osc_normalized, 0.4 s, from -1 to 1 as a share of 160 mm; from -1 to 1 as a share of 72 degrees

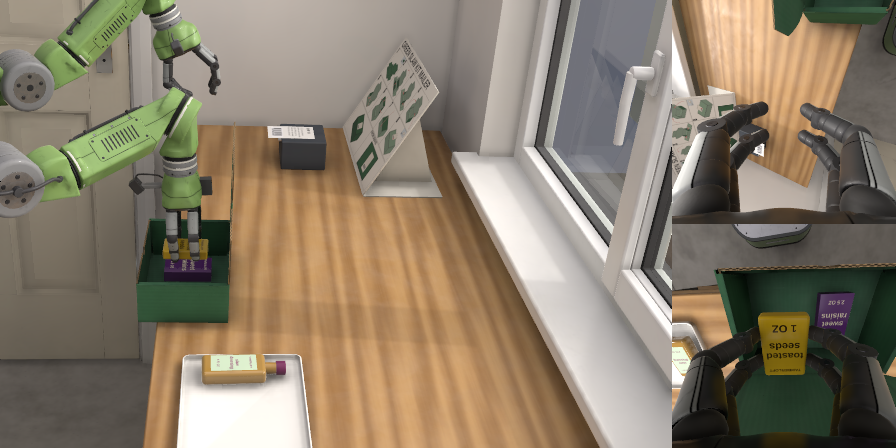R 483 19 117, 6 -2 -100, 10 100 -2, 46, tips 18 -30 147, 18 32 146, -18 32 146, -18 -31 146. L 526 352 293, 40 0 -92, -92 -1 -40, 35, tips 18 25 146, 18 -25 147, -18 -26 146, -18 26 147. Base. Camera 424 -1465 954, 19 86 -47, 98 -18 7

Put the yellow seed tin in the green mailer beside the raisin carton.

[-0.006, 0.049, 0.002, 0.004, 0.003, -0.002, 0.50, 0.000, 0.000, 0.000, 0.000, 0.000, 0.000, 0.000, 0.000, 0.000, 0.000, 0.000, 0.000, -0.001, 0.002, 0.000, 0.000, 0.000, 0.000, 0.45, 0.000, 0.000, 0.000, 0.000, 0.000, 0.000, 0.000, 0.000, 0.000, 0.000, 0.000, 0.000, 0.000, 0.000, 0.000]
